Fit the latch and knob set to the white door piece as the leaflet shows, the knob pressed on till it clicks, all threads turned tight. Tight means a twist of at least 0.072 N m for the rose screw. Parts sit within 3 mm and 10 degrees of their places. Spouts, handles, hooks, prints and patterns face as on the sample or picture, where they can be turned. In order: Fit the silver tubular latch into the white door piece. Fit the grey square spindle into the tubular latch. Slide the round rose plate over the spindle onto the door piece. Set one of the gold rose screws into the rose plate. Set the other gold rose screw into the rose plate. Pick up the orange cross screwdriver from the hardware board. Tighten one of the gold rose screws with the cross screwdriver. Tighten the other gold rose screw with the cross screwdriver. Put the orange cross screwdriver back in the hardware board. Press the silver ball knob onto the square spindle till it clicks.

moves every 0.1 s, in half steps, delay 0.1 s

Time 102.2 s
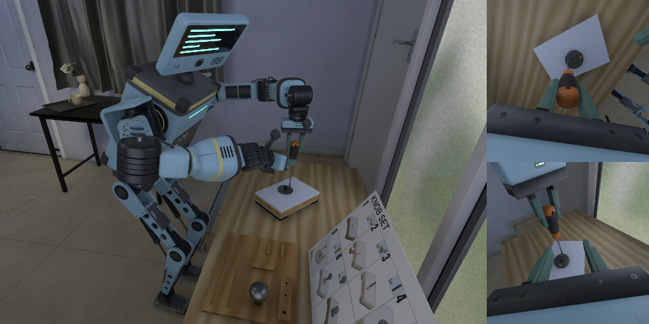C528 R538615467563539568575492435052e438579392 L548619494501600501402501481032e527577567

L500500500500384500500
L502502499500384500500
L503500500500386500500
L501498502502386499500
L500500503502384499500
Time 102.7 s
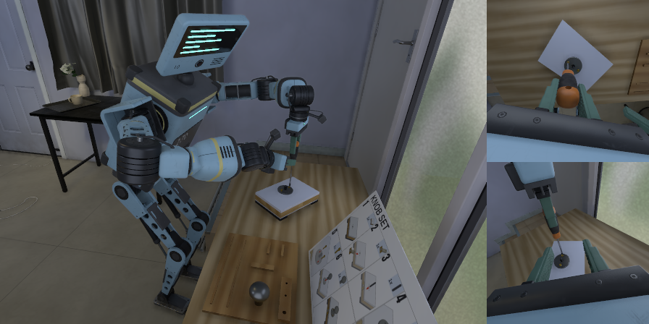C528 R538615467563538568575492435052e438579392 L548618494500600501471501404032e526576567

L498500501500386500500
L498500501500386500500
L500500500500384500500
L500500500500386500500
L498500501500394500500
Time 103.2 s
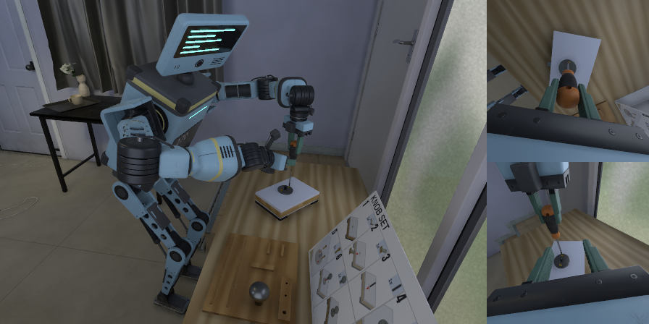C528 R538615467563538568575492435052e438579392 L548619494499600501571501430032e526575567

L498500501500434500500
L500498500500478500500
L500498500500496500500
L500500500
hold
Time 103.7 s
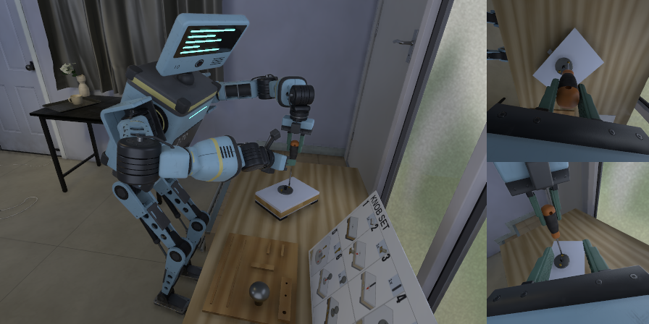C528 R538615467563538568575492435052e438579392 L548618494499600500593501464032e526575568

L500502500
L500508500
L500514500500508500500
L500510500500548500500
L500506500501592502500
L500506500503612500500
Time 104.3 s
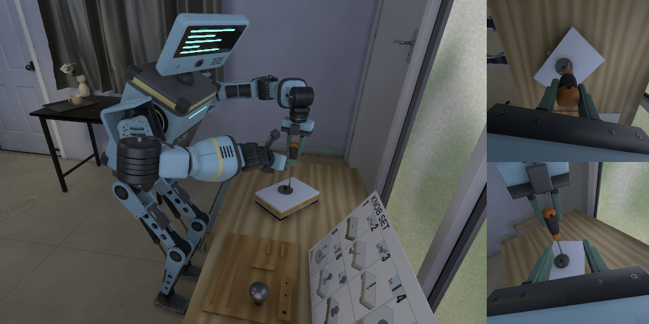C528 R538615467563538568575492435052e438579392 L548620494499600500581501442032e527576568

L500506500502616499500
L500506500500616500500
L501506502501616502500
L500506500502616499500
L500506500502616499500
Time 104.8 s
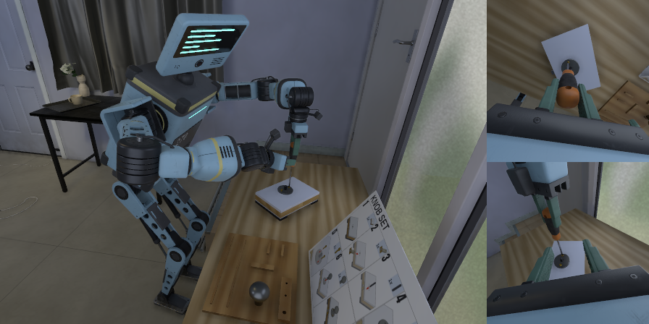C528 R538615467563538568575492435052e438579392 L548620494500600501498501400032e527577567

L502506499500616500500
L503506500500616500500
L500506500500616500500
L500506500500616500500
L500506500500616500500
